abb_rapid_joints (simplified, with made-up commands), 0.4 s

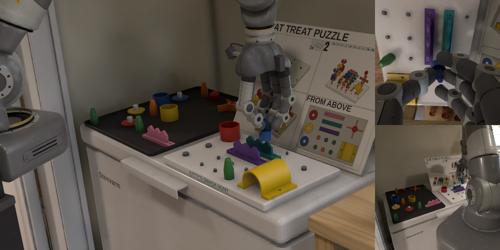R joints 38 29 -20 99 -5 63 -60, 384 -447 118, 0 1 -100, 93 -36 0, 7, tips 0 -13 176, 30 7 177, 0 17 179, -30 7 177. Torso joints 743. Base. Camera -756 -1031 591, 77 53 -35, 54 -84 -9
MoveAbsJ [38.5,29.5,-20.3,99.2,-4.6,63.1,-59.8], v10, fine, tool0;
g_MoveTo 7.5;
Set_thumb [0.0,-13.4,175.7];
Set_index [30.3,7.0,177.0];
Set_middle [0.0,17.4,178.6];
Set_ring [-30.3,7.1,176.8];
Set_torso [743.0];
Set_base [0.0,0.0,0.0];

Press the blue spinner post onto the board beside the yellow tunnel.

MoveAbsJ [46.1,38.9,-19.5,86.2,-3.8,67.3,-66.7], v300, fine, tool0;
g_MoveTo 0.0;
Set_thumb [0.0,-9.3,174.3];
Set_index [30.3,7.1,177.0];
Set_middle [0.0,10.0,176.1];
Set_ring [-30.3,7.2,176.9];
Set_base [0.1,0.0,0.0];
